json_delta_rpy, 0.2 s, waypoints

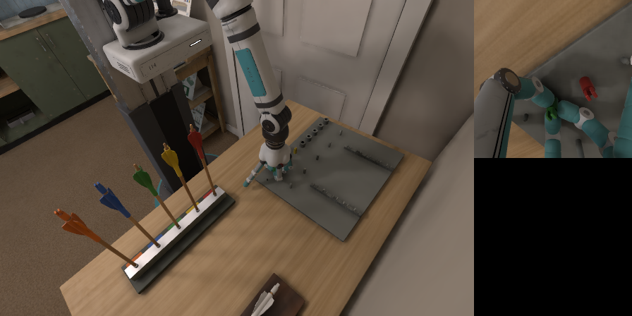R 575 56 16, 0 0 -100, 100 -2 0, 9, tips 0 -12 133, 112 -36 129, 7 10 133, -8 11 133, -111 -36 131. Base. Camera 889 -357 718, -50 41 -76, 72 68 -11

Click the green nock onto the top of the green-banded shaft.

{"arm": {"position": {"x": 1.6, "y": -3.2, "z": 13.8}, "grip": 0.00, "thumb": {"thumb_x": 0.0, "thumb_y": 5.8, "thumb_z": -5.7}, "index": {"index_x": -6.2, "index_y": 2.0, "index_z": 5.2}, "middle": {"middle_x": -3.4, "middle_y": -4.4, "middle_z": -4.8}, "ring": {"ring_x": 3.0, "ring_y": -4.4, "ring_z": -4.0}, "little": {"little_x": 6.6, "little_y": 2.0, "little_z": 5.6}}, "base": {"forward": 0.0, "left": 0.1, "turn_left": 0.0}}
